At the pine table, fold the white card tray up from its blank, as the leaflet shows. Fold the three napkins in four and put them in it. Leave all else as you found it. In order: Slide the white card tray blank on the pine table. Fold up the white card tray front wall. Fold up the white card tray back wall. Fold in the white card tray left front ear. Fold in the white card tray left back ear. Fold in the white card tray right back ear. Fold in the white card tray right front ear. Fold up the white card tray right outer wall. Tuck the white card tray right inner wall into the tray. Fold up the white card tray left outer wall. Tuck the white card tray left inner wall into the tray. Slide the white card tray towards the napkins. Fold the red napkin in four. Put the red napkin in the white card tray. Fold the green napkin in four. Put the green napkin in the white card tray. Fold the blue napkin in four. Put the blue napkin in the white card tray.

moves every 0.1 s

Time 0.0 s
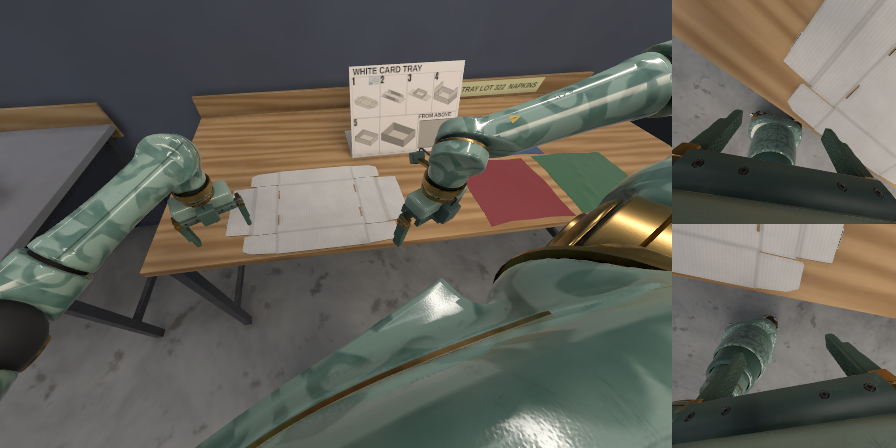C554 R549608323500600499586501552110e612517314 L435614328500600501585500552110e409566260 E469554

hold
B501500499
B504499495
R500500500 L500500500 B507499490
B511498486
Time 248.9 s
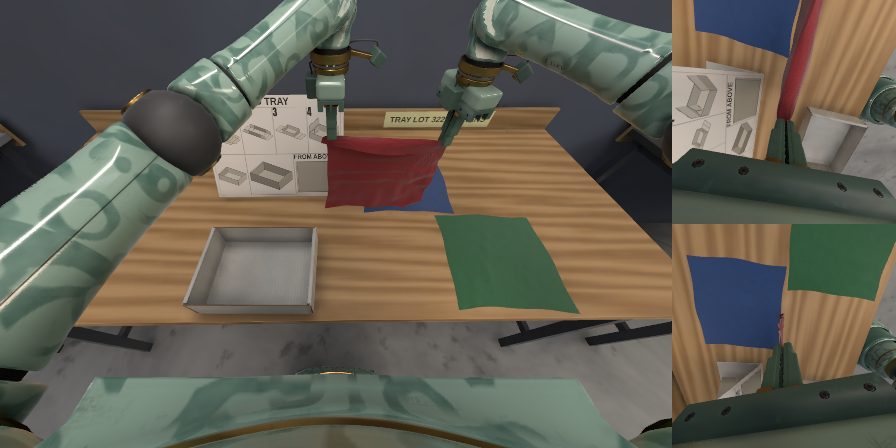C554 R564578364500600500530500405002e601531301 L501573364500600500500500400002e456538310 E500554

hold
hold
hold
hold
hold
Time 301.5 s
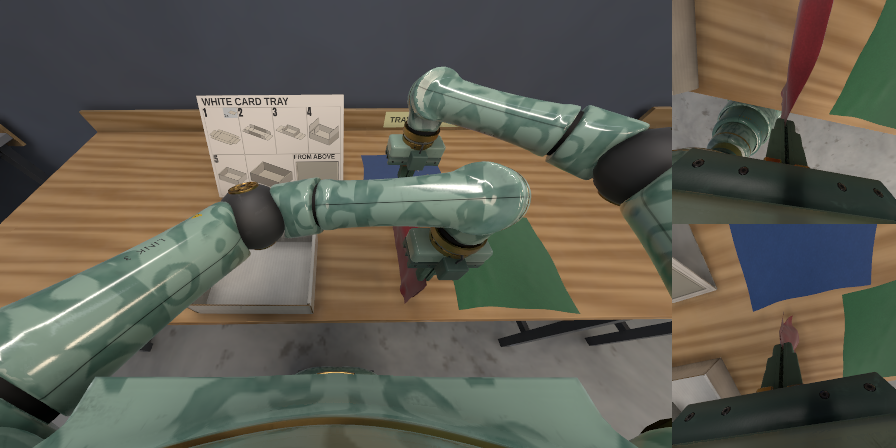C554 R544603355500600500600500500002e596545304 L545602294500600500600500501002e474563300 E500554

R497516500 L497516499
R492518500 L492517499
R487516499 L487516499
R485515499 L485515500
R484515500 L484515500
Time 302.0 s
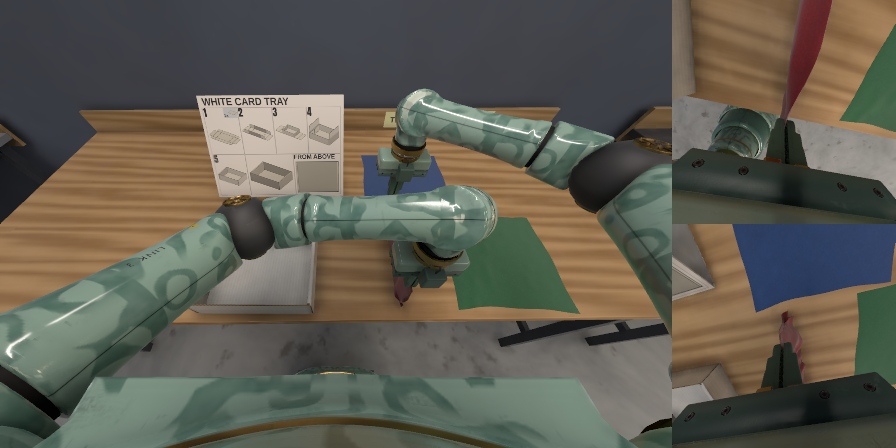C554 R539613355500600500600500500002e592550305 L540611294500600500600500501002e468569299 E500554

R483515500 L483516499
R483515500 L482516499
R482517499 L482516499
R481517499 L482517499
R481517500 L481517499
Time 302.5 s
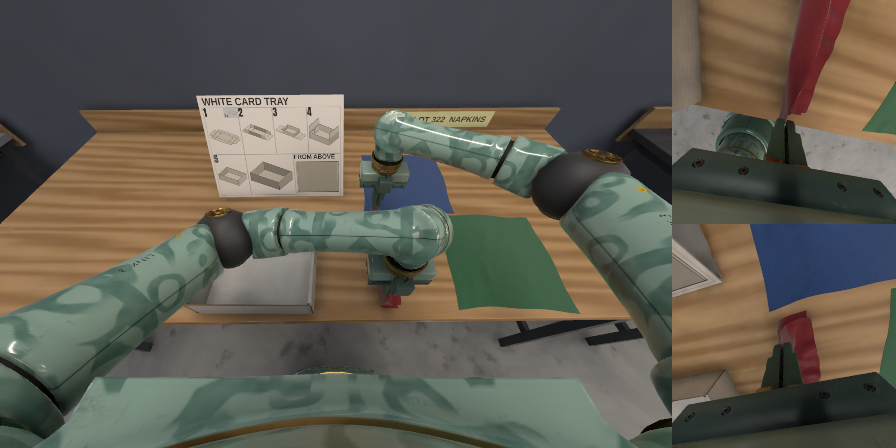C554 R530621355500600500600500500002e583555307 L531619294500600500600500501002e458576299 E500554

R482517500 L481517499e481515494
R482516500 L482517500e482516493
R482516499 L482516500
R482516499 L482516499
R482516500 L482516499
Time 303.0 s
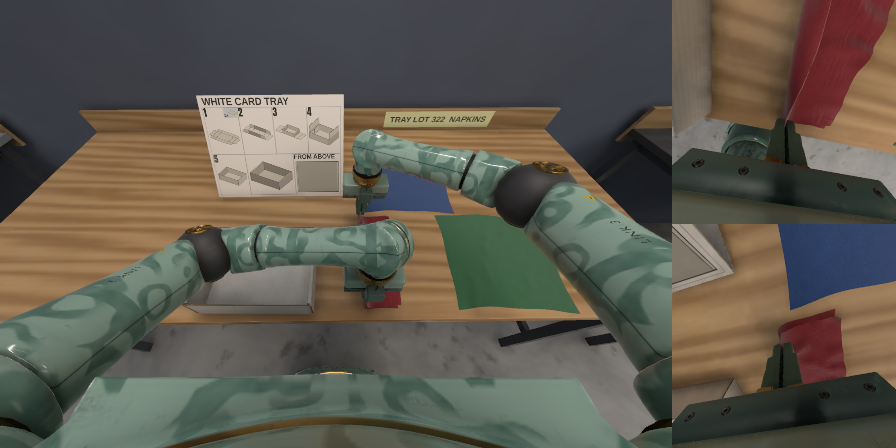C554 R519631355500600500600500500002e572560307 L520630294500600500600500501002e447584295 E500554

R483516500 L483516499
R484515499 L483515500
R484514499 L484514499
R483512500 L484512499
R482510500 L482510500e483508492
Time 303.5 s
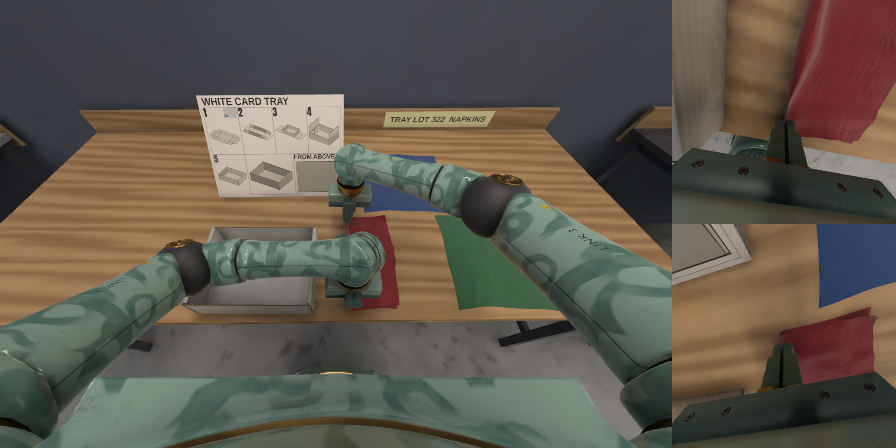C554 R510639355500600500600500501002e560565306 L511638294500600500600500501002e438589292 E500554

R483508499 L483507500e483506492
R489504499 L489504499
hold
hold
hold
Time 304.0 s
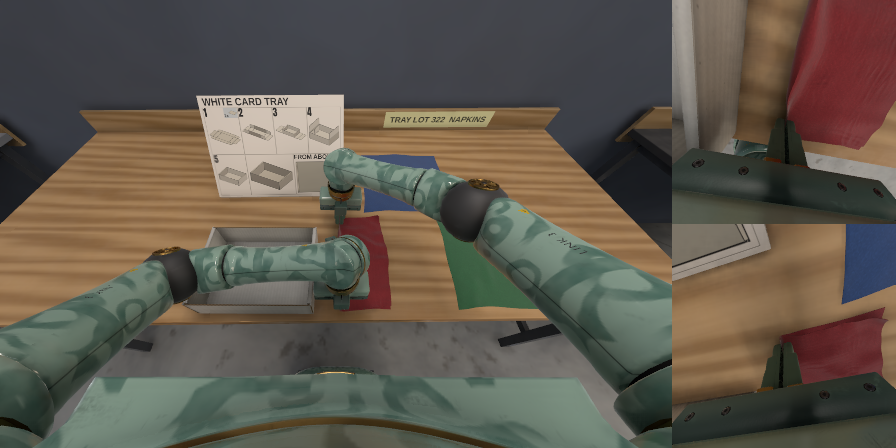C554 R505642355500600501600500501002e554566305 L506640294500600500600500501002e433590289 E500554

hold
hold
R498499500499500500512 L497499500500500500512
R494499500 L494499500
R492498500 L493498500
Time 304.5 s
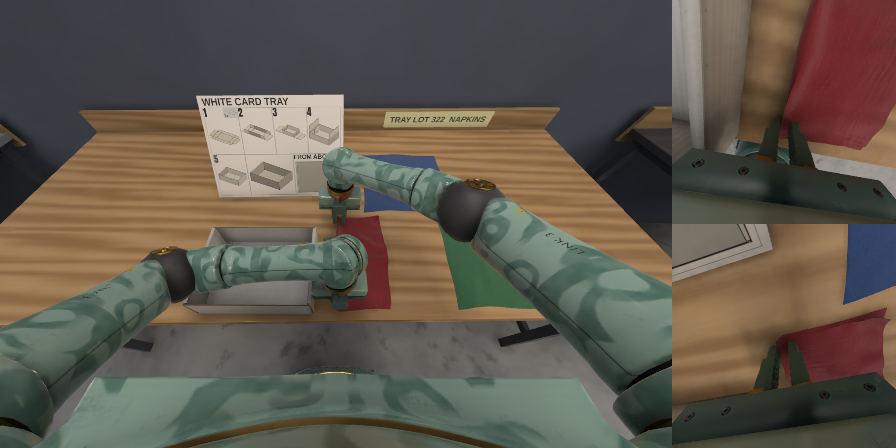C554 R504642355500600500600500500014e552566305 L505640294500600500600500501014e432590289 E500554

R492497499 L493497499
R493498499 L492499499
R492501500 L492502500
R493504500 L494504500
R495505499 L495505499
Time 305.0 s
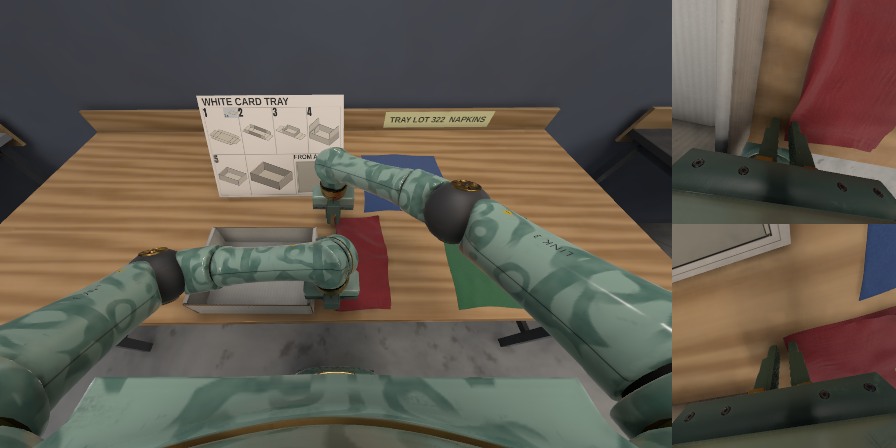C554 R500642355500600500600500501014e547566304 L501641294500600500600500501014e428590289 E500554

R498504499 L497503499
hold
hold
hold
R503493499500495500503 L501492500500506500503
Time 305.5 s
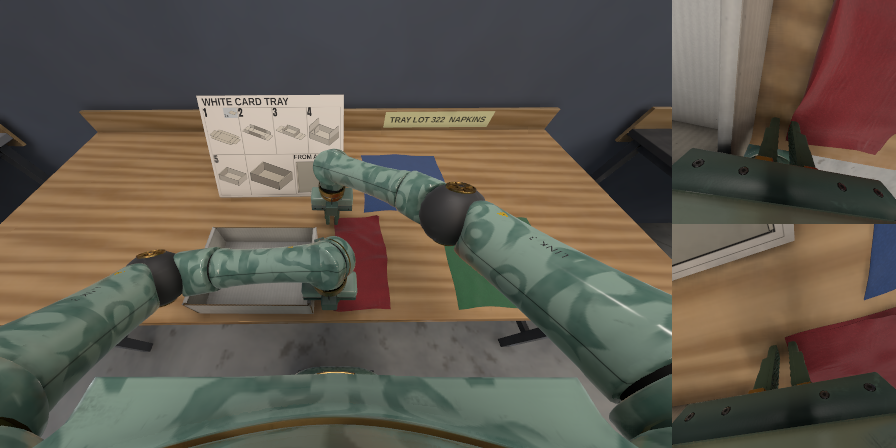C554 R499642355500600500600500502014e546566304 L500641294500600500600500500015e427590288 E500554

R506485499500489500506 L502484501500512500506
R508482499501487500500 L503483501500513500500
R508483498501486500500 L503485501500513500500
R510488497500486501500 L502489501500514500500
R511494497500486501505 L501493502500514499505
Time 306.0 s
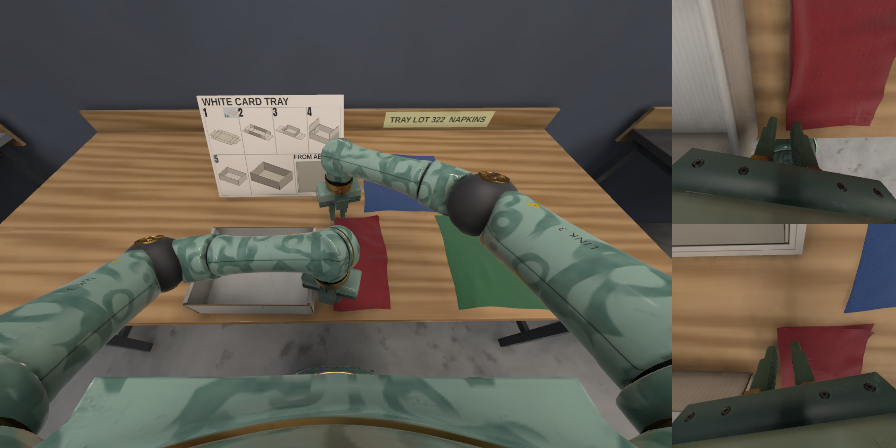C554 R504635354499600501596500527025e556564306 L501634295501600500596499473025e428586292 E500554

R512497498501486501500 L501497503501514499500e500503498
R513498498501486501503e520498501 L501498503501514499503
R514498497501486502500 L502499502501514498500
R514498497501485502503 L502499502501515498504
R515499497501485501500 L502499502501516499500
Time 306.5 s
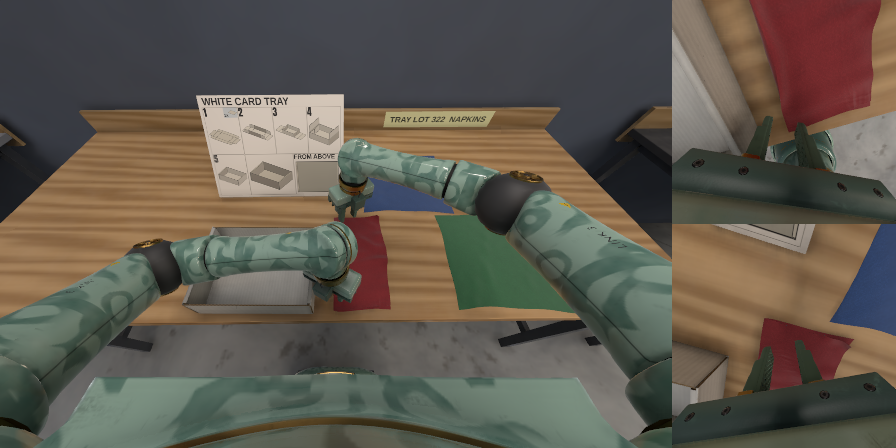C554 R511634353497600502586502551031e568564306 L502633296504600501587498450032e428587291 E500554

R515499497501485501504 L501499502501515499503
R515499497501484501500 L501498503501515498500
R515499497501484501503 L502498503501516498503
R515499497501484502500 L502499502501517499500
R515498497501483502503 L502499502501516499503
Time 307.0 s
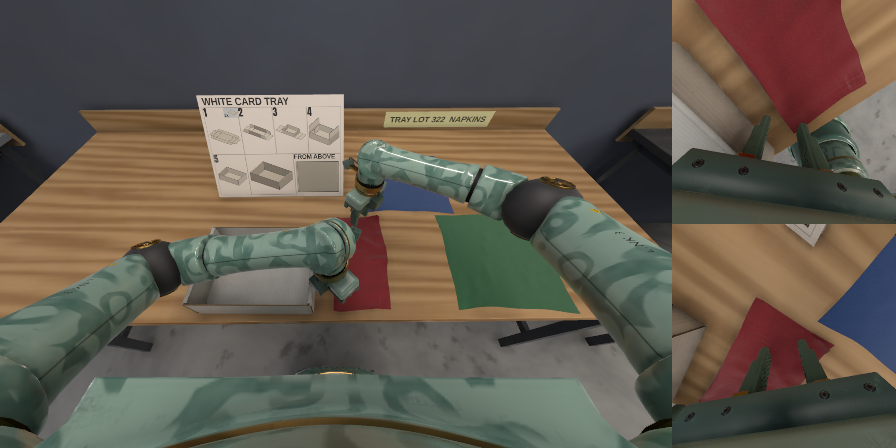C554 R520634351493600502564503577041e578565305 L503632298507600502564497424041e427587291 E500554

R515498497501484501500 L502499502501516498500e499504496
R515499496502484501503 L501499502501516498503
R515499496502484501500 L501499502501516498500
R515498497501484501503 L502499503501516499503
R514498497501485501500 L502499503501515499500
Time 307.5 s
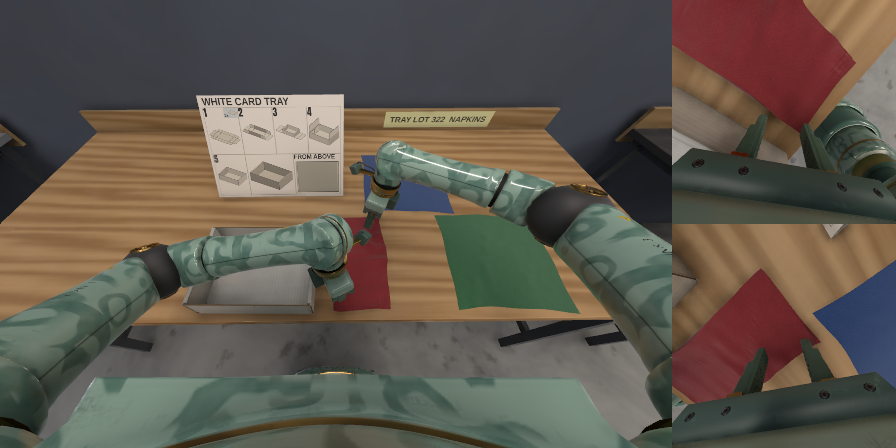C554 R528633350490599501537502593047e587565302 L504632300510600501538497408047e427588290 E500554

R514499496501485501503 L502498503501515498503
R512500494501485501500 L501499504501515498500
R510500490501486502500 L501500508501514499500
R506502480501489502500 L502502518501511498500e503503498
R503504472501492502500 L504504527501508498500
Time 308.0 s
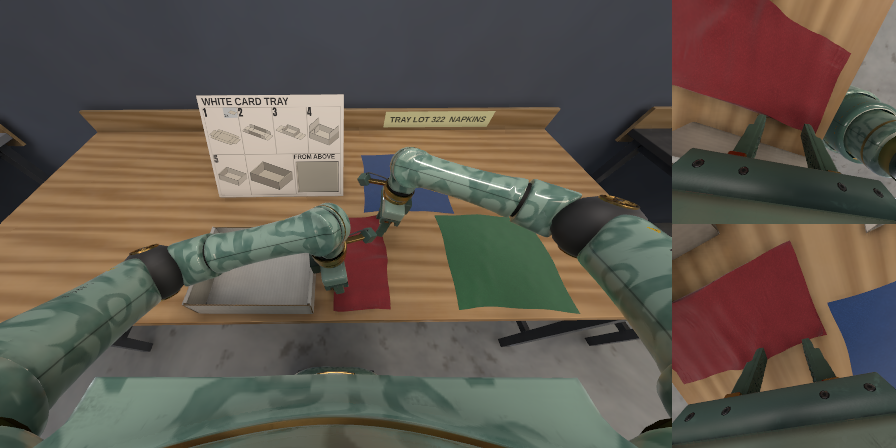C554 R533634343487599500513501599050e596567298 L505632306513599500514498401050e427589290 E500554

R501505467501493502500 L504506531502507498500
R499506465501493502500 L503506534502507497500
R499506465501493502500 L503506534501507497500
R499506467500494502500 L503506532501506498500
R500503480500496501500 L502503519502504499500
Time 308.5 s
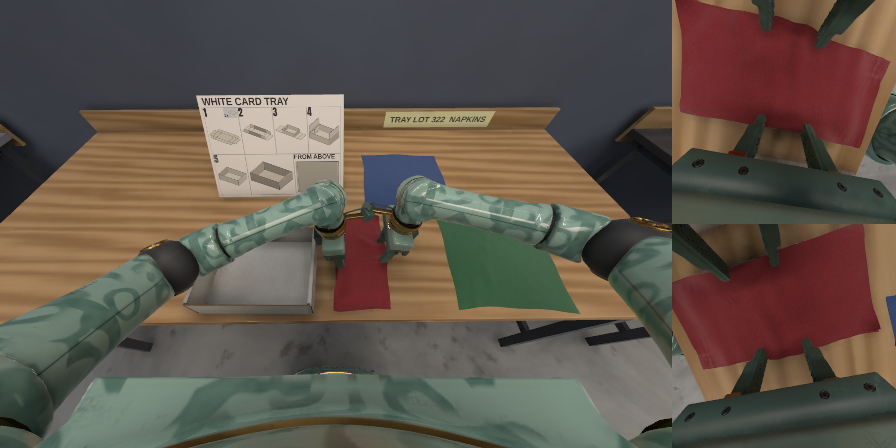C554 R533637325483598500500500600050e605570290 L506636324517599499501499400050e432588292 E500554

L501500506
R499500499
hold
hold
hold
R498503503 L503503500
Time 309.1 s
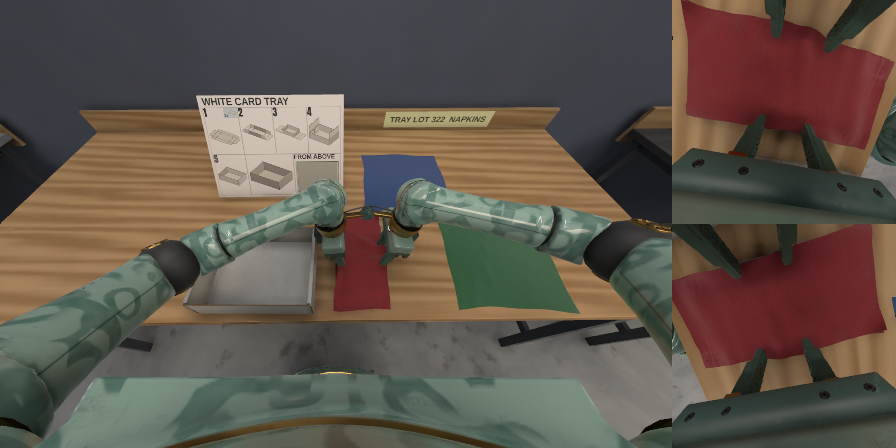C554 R533637324483598500500500600050e606570290 L507636325517598500500500400050e432588292 E500554

R497507505501500500500 L505507500
R498509503 L503509500
R499509500 L500508500
R500507500 L499506499
R500505500 L499505499
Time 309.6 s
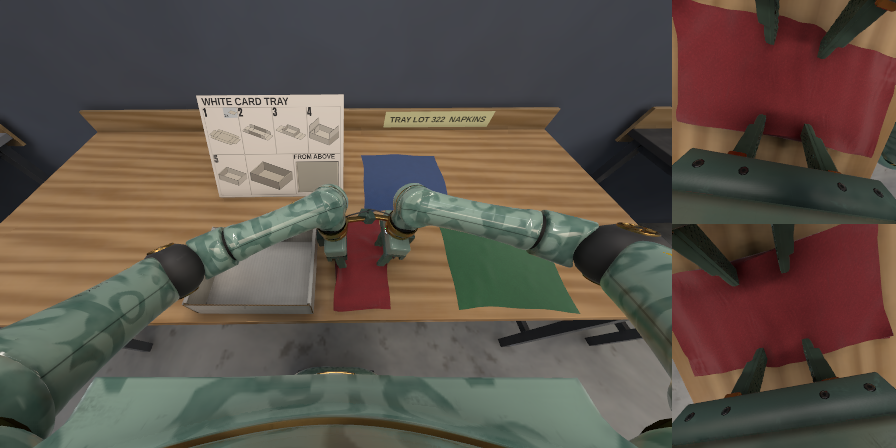C554 R532641325483598501500499600050e604573290 L508639325517599500500500400050e434589291 E500554

R500504500 L498505500
R500504499 L498504500
L499503500
hold
hold
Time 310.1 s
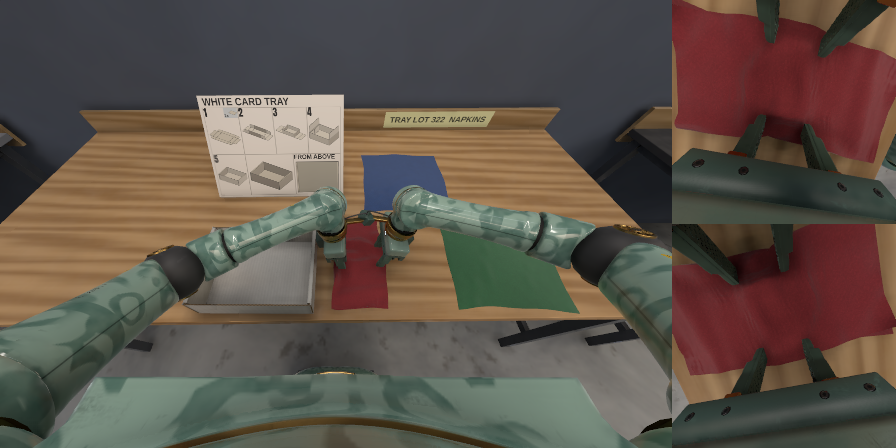C554 R532643326483598501500499600050e604573290 L507641325517598501500501400050e434590290 E500554

R500501500500500500497 L499502499500500500497
hold
R500501500500500500497 L499502500499500500497
hold
hold
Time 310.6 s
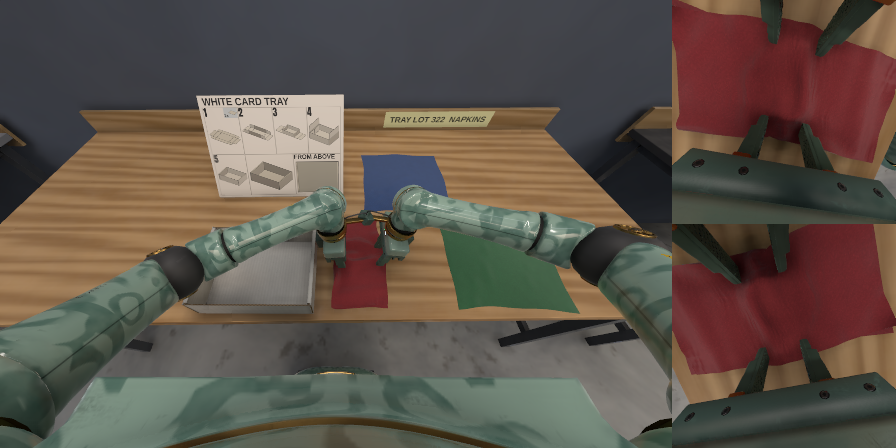C554 R532643326482598501500499600044e604573290 L507641325518598500500500400044e433590290 E500554

R500501500501500500497 L499502500500500500497
hold
R500501500500500500497 L500502499500500500497
hold
hold
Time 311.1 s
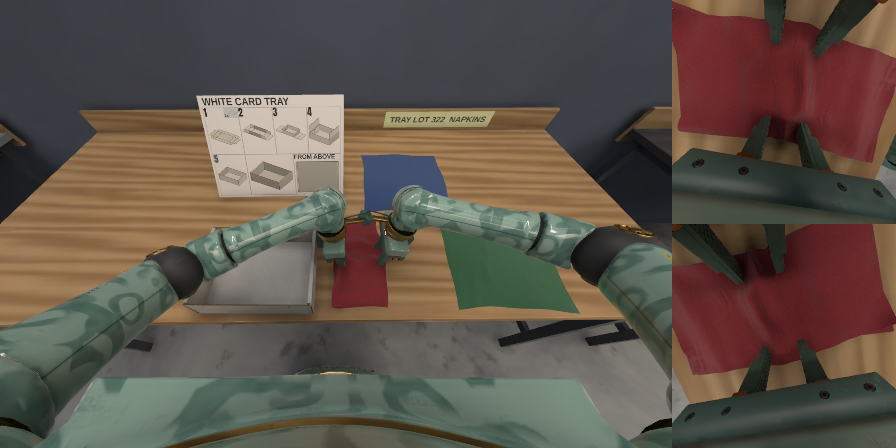C554 R532643326482598501500499600038e604573289 L507641325518598501500501400038e433590290 E500554

R500501500500500500497 L500502499499499500497
hold
hold
hold
R500502500500500500497 L499502500500500501497
R500502500499500500496 L499502500499500501508
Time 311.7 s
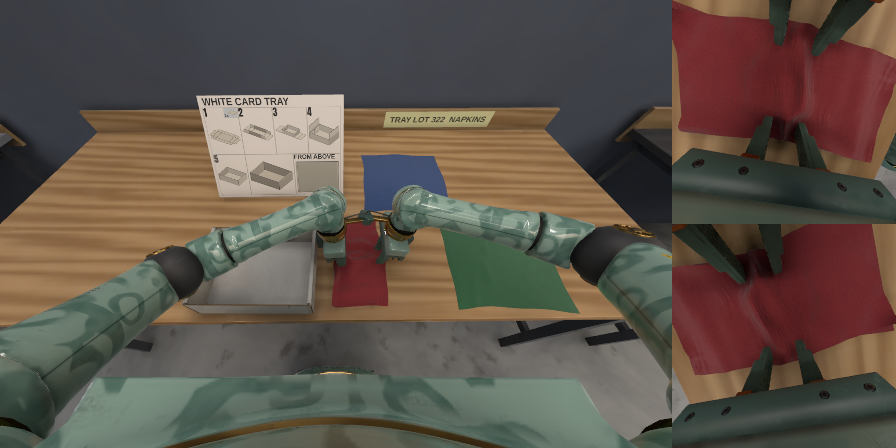C554 R532643326482598500500500600033e603573290 L507641325517598501501501400033e434590290 E500554

L500502499499500500497
R500502501500500500497
L500502499500500500497
R501502500500500500497
hold
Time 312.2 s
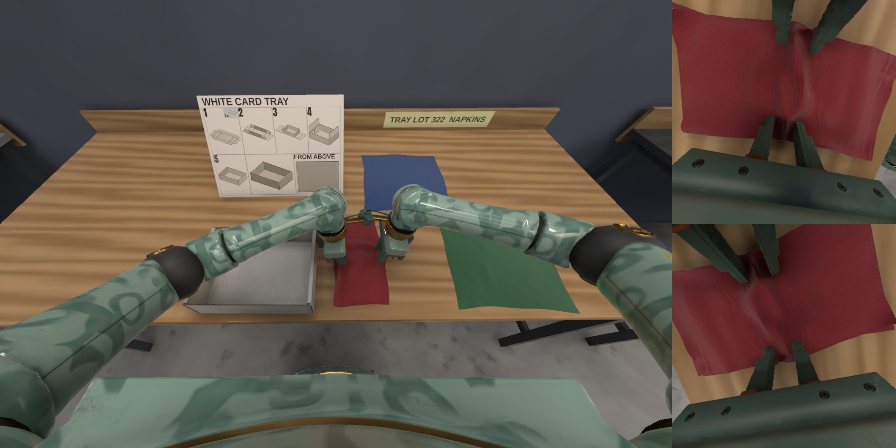C554 R532643326482598499500501600026e603573290 L507641325517598501501501400027e434590290 E500554

hold
R500502500500500499497 L500502499499500500497
L500502499499500500496
hold
L500502500500500500497
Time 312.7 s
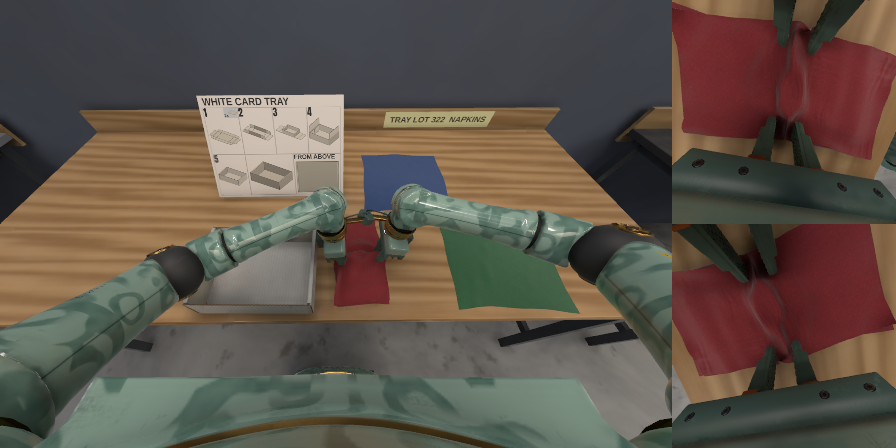C554 R532643326483599499500501600023e603573290 L507641325518598500501500400024e434590290 E500554

hold
hold
hold
hold
R500502499500500500493 L500502499499500500496
L500502499500500500493
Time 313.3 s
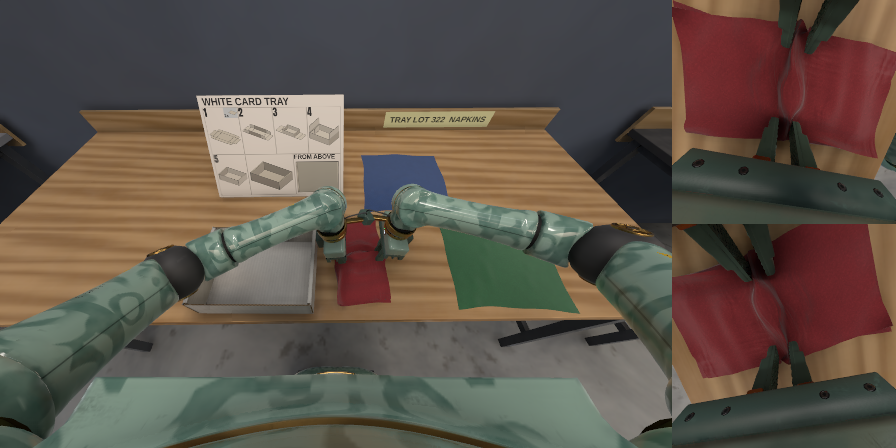C554 R532643326483599499500501600016e603573290 L507641325518598500501500400014e434590290 E500554

R501502500500500500494 L500502499500500500493
hold
R500502500500500500497
L499502499500500500497
R500502499500500500497 L499502499500500500497
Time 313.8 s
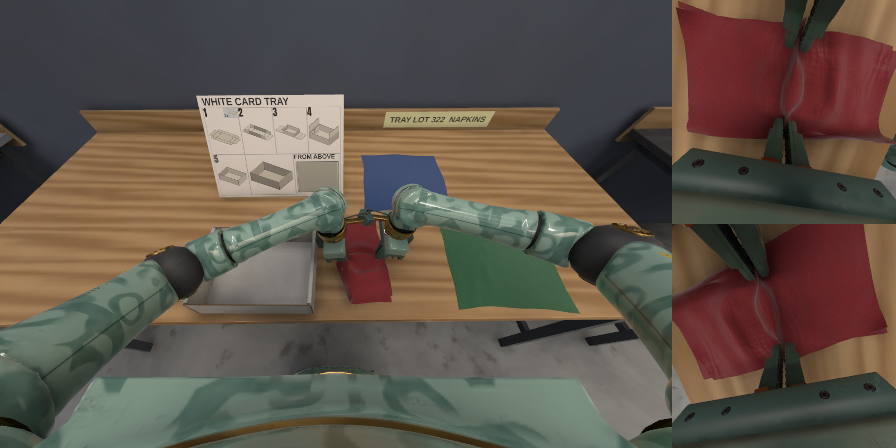C554 R532643326483598499500501600002e603573290 L507641325518598501501501400006e433590290 E500554

L500502500499500500497
hold
hold
hold
hold
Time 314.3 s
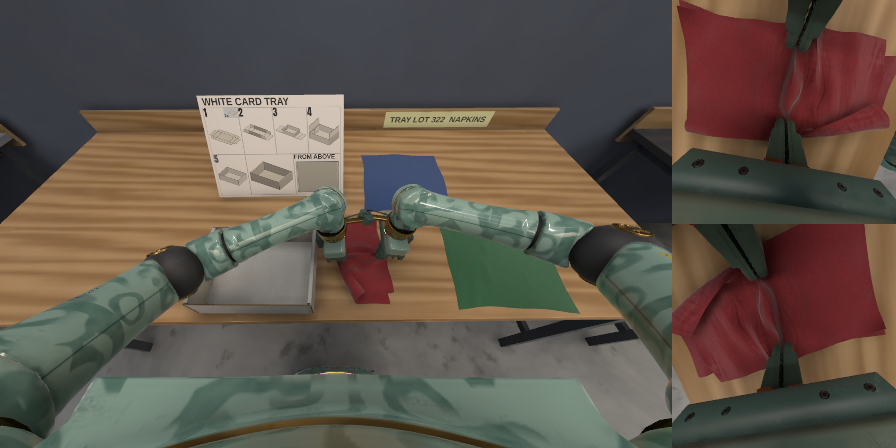C554 R532643326483598499500501600002e603573290 L507641325518598500501500400002e434590290 E500554

hold
hold
hold
hold
hold
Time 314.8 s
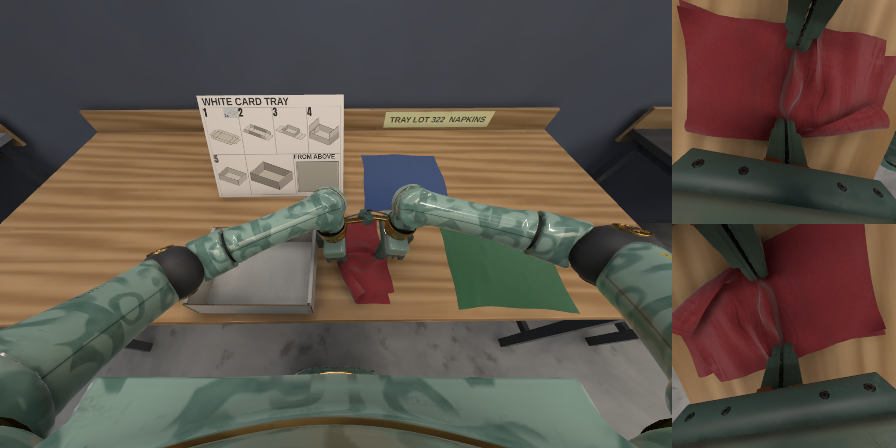C554 R532643326483598499500501600002e603573290 L507641325518598500501500400002e434590290 E500554

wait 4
R500496499 L499497500
R500490499 L499490500
R500482500 L500482500
R500478499 L500478499
R500477499 L500478500
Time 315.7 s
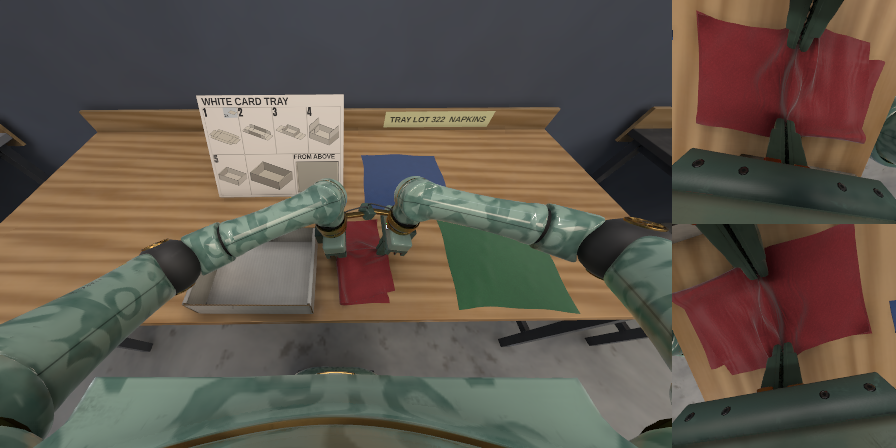C554 R532636325483598499500501600002e605570291 L507634325518598500501500400002e432587292 E500554

R500478500 L500478500
R500481500 L500480500e500493505
R500485499 L500485500
R500492499 L501492499
hold
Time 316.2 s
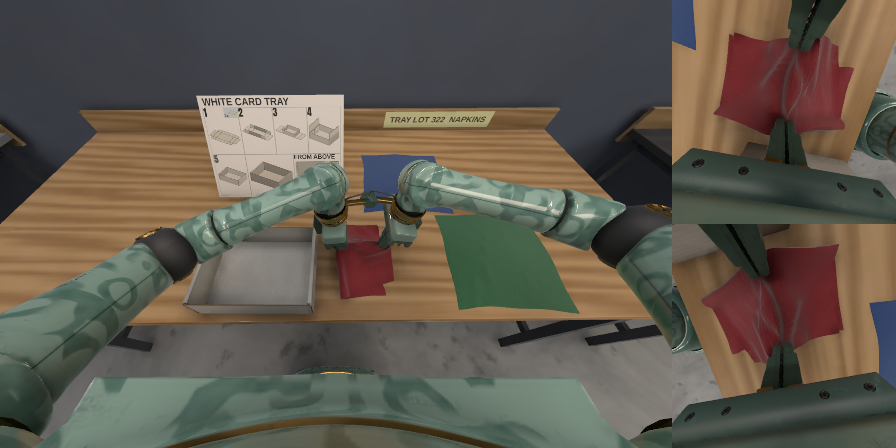C554 R532627326483598499500501600002e606565292 L507626325518598500501500400002e432583295 E500554

hold
hold
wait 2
L499501500
R500506500 L499506500
R500512500 L500512500
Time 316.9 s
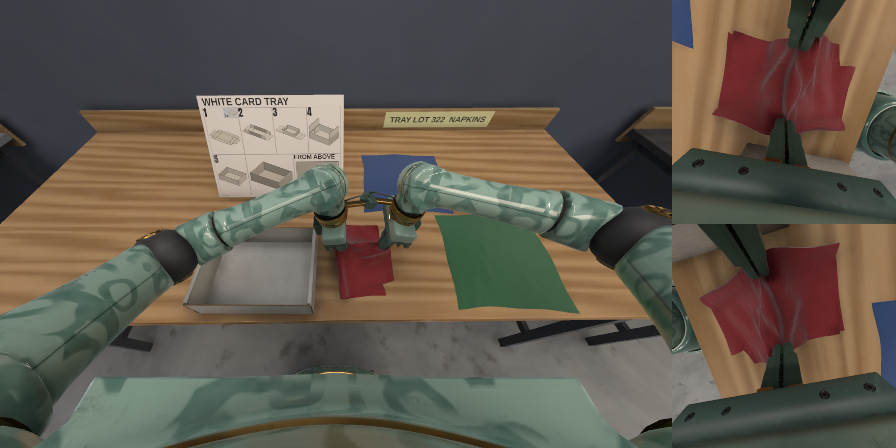C554 R532628326483598499500501600002e606566292 L507627325518598500501500400002e432584295 E500554

R500515500 L501515499
R500515500 L500515499
R500514499 L499515499
R500513500 L499514500
R500513499 L500513499
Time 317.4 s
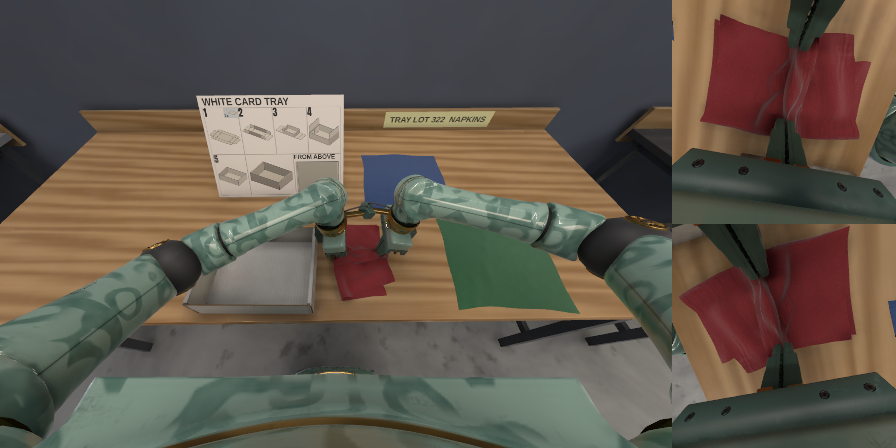C554 R532637326483598499500501600002e604570291 L507635325518598500501500400002e433588292 E500554

R501512500 L500511499
R500510500 L500510500
R500509500 L500509500
R500507500 L500507499
R500505500 L500506499
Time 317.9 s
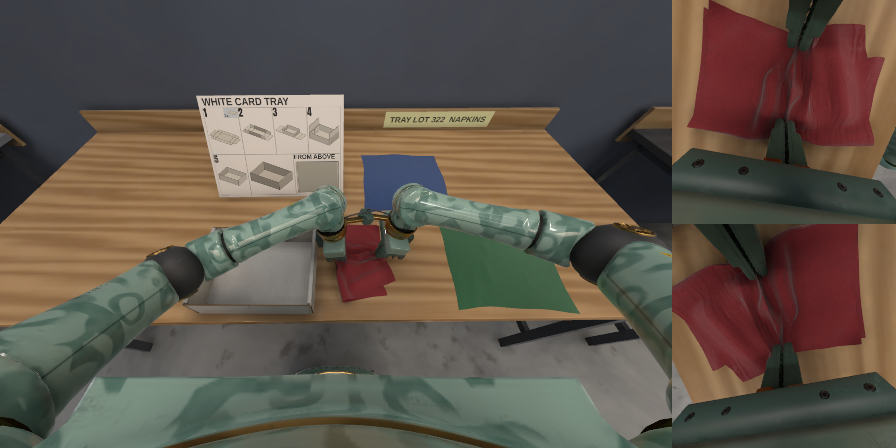C554 R532643326483598499500501600002e603573290 L507641325518598500501500400002e434590290 E500554

R500503499
hold
hold
hold
R500499499500500500514 L500500500500500500514
R500496500 L500496499
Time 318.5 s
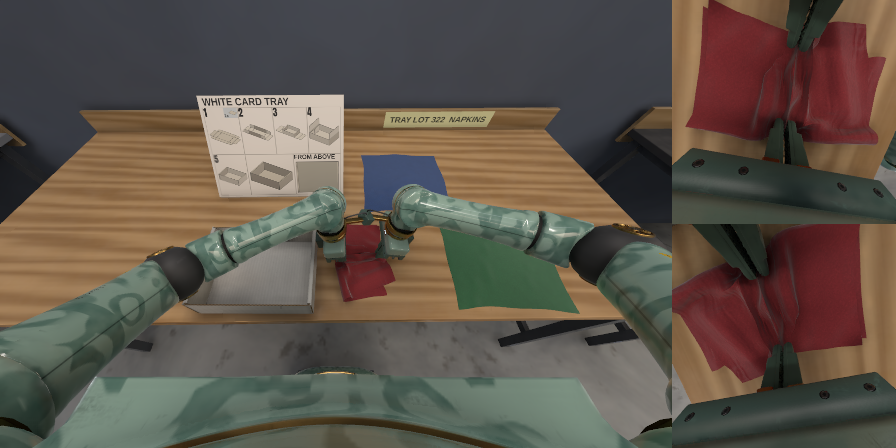C554 R532643326483598499500501600002e603573290 L507641325518598500501500400005e434590290 E500554

R500487503 L499487497
R501479506 L498478494
R501477508 L499476491500500501500
R501479510501500500494 L500479488500500501494
R501485516501500499500 L502486481500500502500
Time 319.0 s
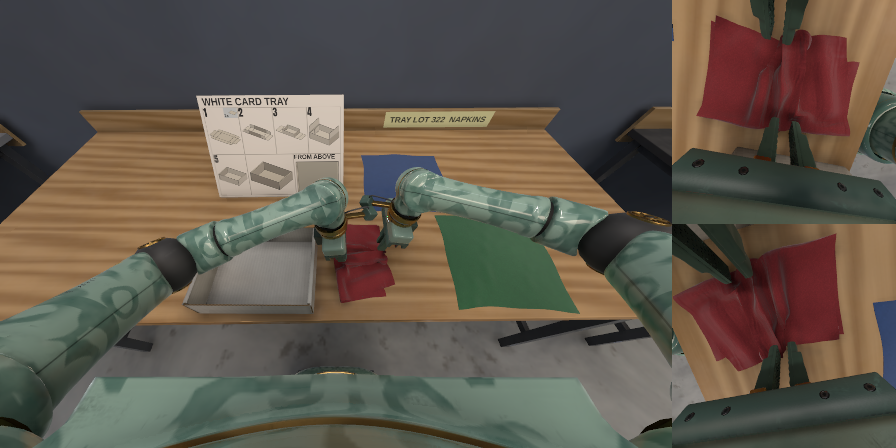C554 R533633329483598500500500600010e604568292 L507631321517599501501501400014e431586292 E500554

R500491522500500498497 L504494474499500503500
R499496526499500497500 L506498471499500504497e506502500
R499498528500500497497 L509499471500501504500e510503500
R498500527501500497500 L516501478500501505497e519500502
R495500524501500496500 L522503488500500505500
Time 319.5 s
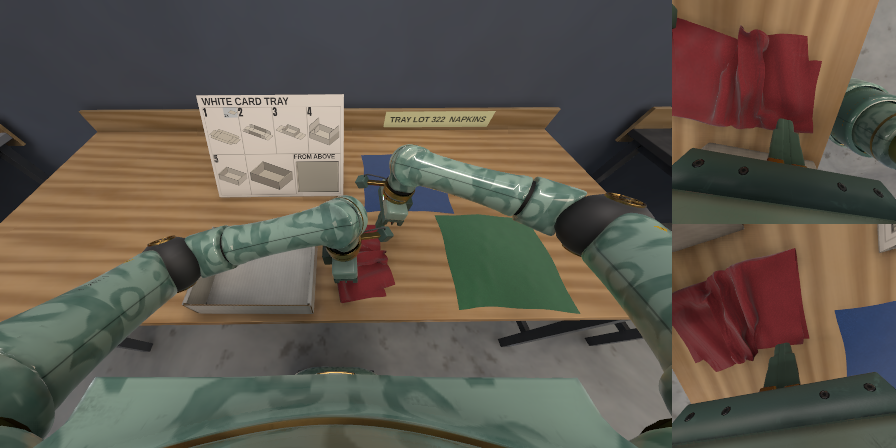C554 R532631342487599500500500600000e595565298 L510629307511599501500501400000e436586293 E500554

R489504517500500494500 L527505494500500505500
R483508509500500493500 L527506497499500505500
R483512503501500493500 L524508499500500505500
R486516500501500495500 L519511499500500504500
R492519500500500497500 L512517499
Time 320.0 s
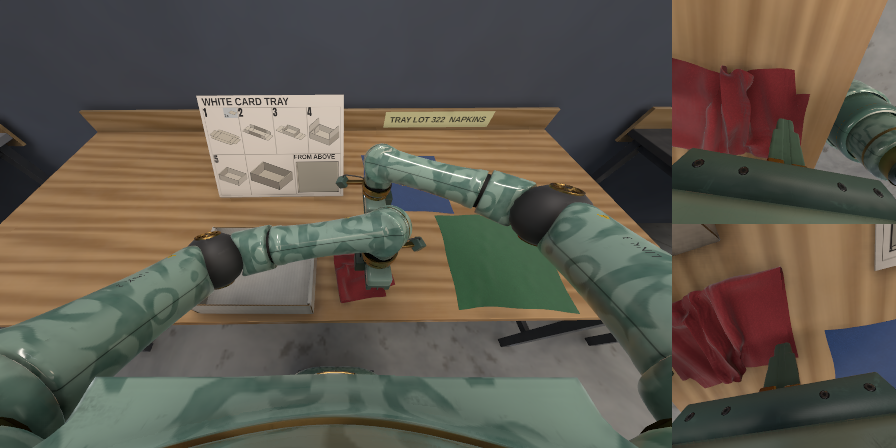C554 R525636349499600500500500600000e581567303 L525634305500600500500500400000e453585294 E500554

R498520500 L504521499
R500513499 L500514500
R500504499 L500504500
hold
hold
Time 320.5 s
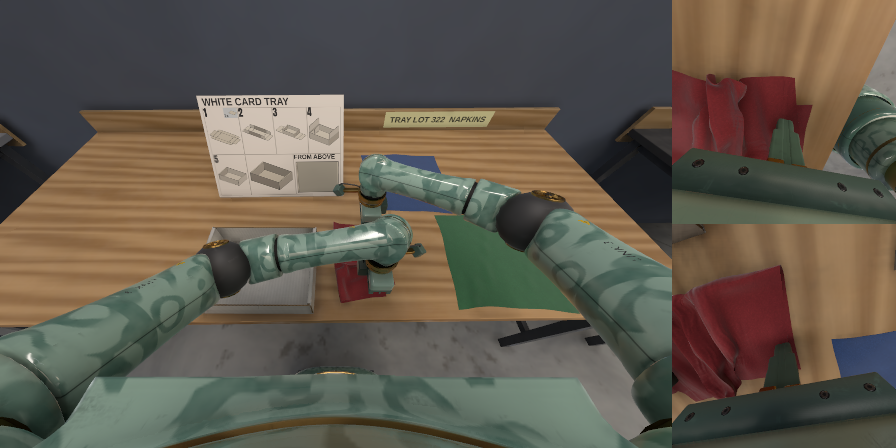C554 R524642349500600500500500600000e578570303 L526640305500600500500500400000e455587291 E500554

R499503500 L500503499
R500505500 L500505499
R500503501 L500503497
R500502503 L499501494
R500502505 L499501491
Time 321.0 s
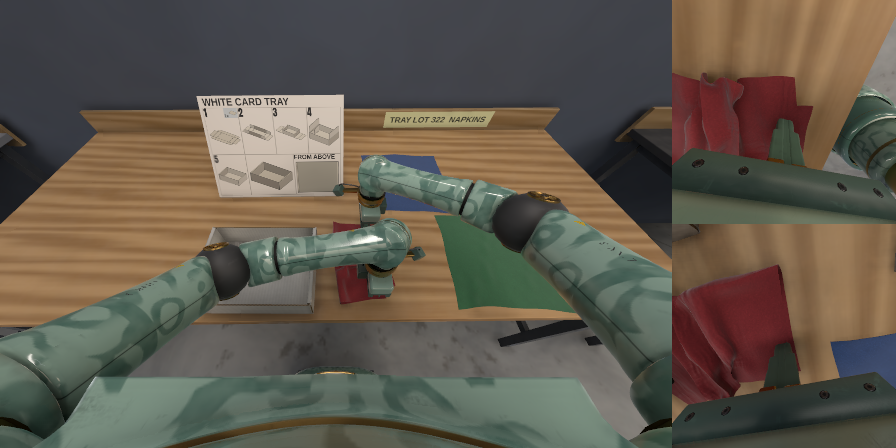C554 R524643350500600500500500600000e577570303 L526642304500600500500500400000e455588291 E500554

R501502506 L499500490
R501502507 L499500489
R501502507 L499500488
R500502507 L499500488
R500502508 L499500489
